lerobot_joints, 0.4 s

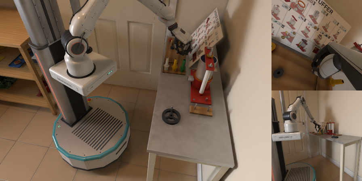R joints -63 37 93 -62 40 77, 446 579 813, 0 0 -100, 96 27 0, 20, tips 21 46 176, 34 89 178, 8 85 177, -14 61 79, -31 59 72. Torso joints 458. Base. Camera 840 -543 1594, -40 57 -71, 82 57 -1
{"j1.pos": -63.2, "j2.pos": 36.7, "j3.pos": 93.2, "j4.pos": -62.2, "j5.pos": 40.0, "j6.pos": 77.4, "grip.pos": 15, "thumb_x.pos": 21.2, "thumb_y.pos": 45.5, "thumb_z.pos": 176.2, "index_x.pos": 33.8, "index_y.pos": 89.3, "index_z.pos": 178.3, "middle_x.pos": 8.3, "middle_y.pos": 84.6, "middle_z.pos": 177.3, "ring_x.pos": -14.2, "ring_y.pos": 61.0, "ring_z.pos": 79.3, "little_x.pos": -31.2, "little_y.pos": 59.4, "little_z.pos": 72.1, "t1.pos": 457.5, "forward.pos": 0.0, "left.pos": 0.0, "turn_left.pos": 0.0}

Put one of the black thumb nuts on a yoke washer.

{"j1.pos": -56.5, "j2.pos": 32.7, "j3.pos": 87.6, "j4.pos": -46.6, "j5.pos": 39.3, "j6.pos": 51.2, "grip.pos": 1, "thumb_x.pos": 23.2, "thumb_y.pos": 62.6, "thumb_z.pos": 171.3, "index_x.pos": 32.1, "index_y.pos": 77.6, "index_z.pos": 175.0, "middle_x.pos": 8.2, "middle_y.pos": 77.6, "middle_z.pos": 174.4, "ring_x.pos": -14.3, "ring_y.pos": 61.5, "ring_z.pos": 78.9, "little_x.pos": -30.5, "little_y.pos": 58.8, "little_z.pos": 72.6, "t1.pos": 457.5, "forward.pos": 0.0, "left.pos": 0.0, "turn_left.pos": 0.0}
